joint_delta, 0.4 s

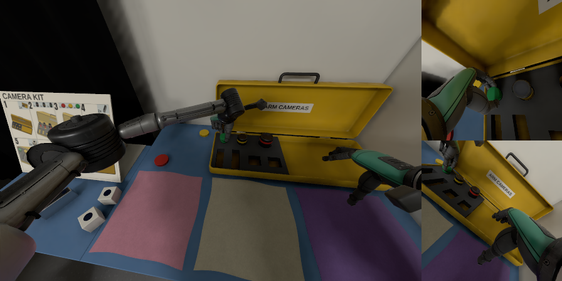R joints 2 29 24 144 42 -85 5, 437 -287 869, 21 5 -98, 96 15 21, 96, tips 15 -12 123, 21 106 124, 4 106 125, -13 107 122, -28 104 102. L joints 93 18 -84 80 46 -86 83, 635 26 817, -5 -2 -100, -94 -34 5, 29, tips 14 -25 124, 24 -68 125, 6 -70 125, -10 -43 56, -22 -42 51. Torso joints 162. Base. Head 8 30. Camera 190 13 1207, 72 12 -69, 14 -99 -3

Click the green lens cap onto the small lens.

R502501498498499500501500t500500500i500500500r500500500 L493499497496495506501485t505465486i497519494m500515495r500500500l500500500 B500500500 E500500
